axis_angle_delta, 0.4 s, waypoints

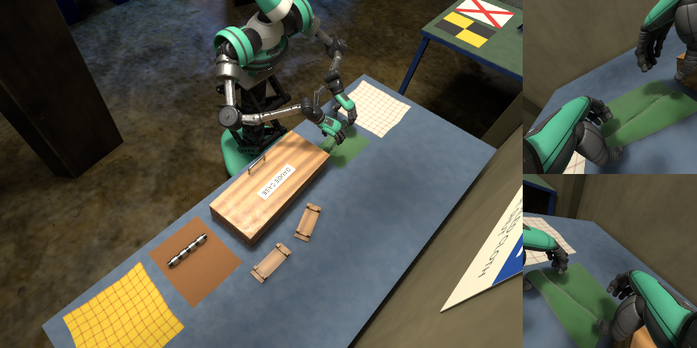R 574 -86 929, 6 21 -98, 91 39 14, 52, tips 15 13 124, 21 80 125, 4 80 125, -12 80 122, -27 82 110. L 528 56 883, 18 -19 -96, -98 -7 -17, 52, tips 15 -13 124, 21 -80 125, 4 -80 125, -12 -81 122, -28 -83 109. Base. Camera 1041 -1036 2069, -39 41 -82, 70 71 2

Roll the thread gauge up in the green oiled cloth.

right position: -1.3 1.4 -5.6; rotation: 0.75 -0.57 0.33 2.6; gripper: 5.1; thumb: 0.0 0.1 0.0; index: 0.0 -0.1 0.0; middle: 0.0 -0.1 0.0; ring: 0.0 0.0 0.0; little: 0.0 0.0 0.0
left position: 0.0 0.0 -2.7; thumb: 0.0 0.0 0.0; index: 0.0 0.0 0.0; middle: 0.0 0.0 0.0; ring: 0.0 0.0 0.0; little: 0.0 0.0 0.0
base: 0.0 0.0 0.0
